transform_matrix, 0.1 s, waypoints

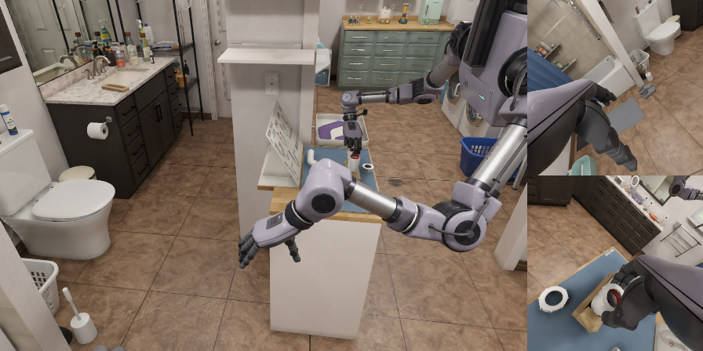R 314 -480 134, 0 0 -100, -21 98 0, 47, tips 15 16 124, 23 79 125, 5 77 125, -11 40 61, -27 38 56. L 593 425 331, 0 0 -100, -100 0 0, 96, tips 15 12 123, 26 -105 124, 5 -106 125, -16 -106 122, -40 -102 103. Base. Camera 522 996 919, 12 -83 -54, -99 -14 -2
right matrix: -0.977 -0.212 -0.003 0.314 -0.212 0.977 -0.004 -0.480 0.003 -0.004 -1.000 0.134; gripper: 0.047; thumb: 0.015 0.016 0.124; index: 0.023 0.079 0.125; middle: 0.005 0.077 0.125; ring: -0.011 0.040 0.061; little: -0.027 0.038 0.056
left matrix: 0.000 -1.000 0.000 0.593 -1.000 0.000 0.000 0.425 0.000 0.000 -1.000 0.331; gripper: 0.096; thumb: 0.015 0.012 0.123; index: 0.026 -0.105 0.124; middle: 0.005 -0.106 0.125; ring: -0.016 -0.106 0.122; little: -0.040 -0.102 0.103
base: 0.000 0.000 0.000

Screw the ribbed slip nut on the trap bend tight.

right matrix: -0.914 0.406 0.003 0.314 0.406 0.914 0.002 -0.480 -0.001 0.003 -1.000 0.132; gripper: 0.033; thumb: 0.017 0.035 0.121; index: 0.022 0.067 0.124; middle: 0.005 0.068 0.123; ring: -0.011 0.040 0.059; little: -0.027 0.038 0.053
left matrix: 0.000 -1.000 0.000 0.593 -1.000 0.000 0.000 0.425 0.000 0.000 -1.000 0.330
